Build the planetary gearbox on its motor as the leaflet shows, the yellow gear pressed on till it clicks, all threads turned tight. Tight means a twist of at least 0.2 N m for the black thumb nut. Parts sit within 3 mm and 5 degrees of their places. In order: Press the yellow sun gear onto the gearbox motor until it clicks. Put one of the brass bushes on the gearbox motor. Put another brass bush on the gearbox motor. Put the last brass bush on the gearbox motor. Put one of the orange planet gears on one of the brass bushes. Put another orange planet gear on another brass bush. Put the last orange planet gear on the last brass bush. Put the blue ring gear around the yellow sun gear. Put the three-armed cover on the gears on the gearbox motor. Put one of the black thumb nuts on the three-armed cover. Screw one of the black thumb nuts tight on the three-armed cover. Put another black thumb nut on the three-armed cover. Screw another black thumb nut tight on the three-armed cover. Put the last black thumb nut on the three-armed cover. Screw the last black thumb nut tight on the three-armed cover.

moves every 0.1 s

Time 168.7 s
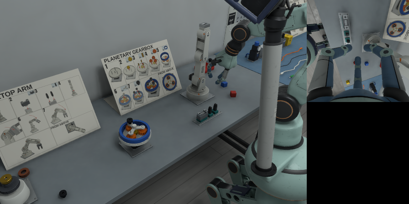C535 R571644508476595521491477597034t500475647i522513647m478513647e653556447

B510464500
B510463500
B510462500
B510462500
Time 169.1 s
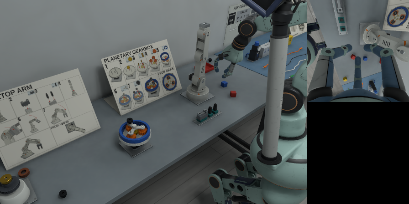C535 R582644522476595521491477597034t500475647i522513647m478513647e663556460

B510463501
B510464501
B510466500
B509467500
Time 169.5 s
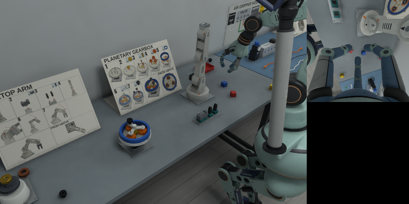C535 R591644535476595520491477597034t500475647i522513647m478513647e673556473

B508469500
B508473500
B507476500
B506480500
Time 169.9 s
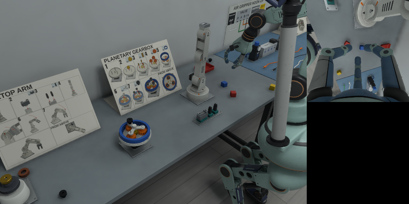C535 R598644545476595520491477597034t500475647i522513647m478513647e680556483

B504484500
B503487500
B502491500
hold
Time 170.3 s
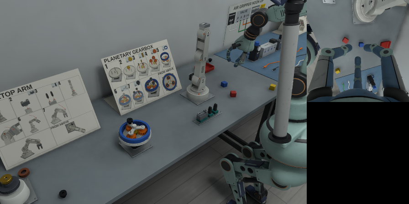C535 R602644549476595520491477597034t500475647i522513647m478513647e684556488

hold
hold
hold
hold
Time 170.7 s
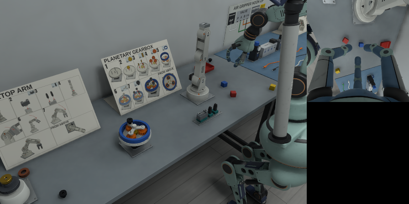C535 R601644548476595520491477597034t500475647i522513647m478513647e684556488

R505500511503498499500
R510500524507495499500
R513501539514492501500
R514501553522490503500
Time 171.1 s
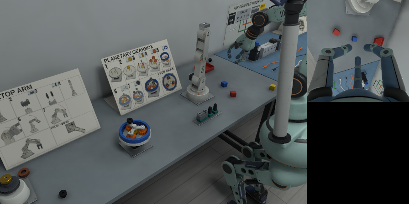C535 R605645561473591532482463591034t500475647i522513647m478512647e679555483

R512501559526489502500
R508502562527490500500
R504503563520490494500
R501503563511491489500
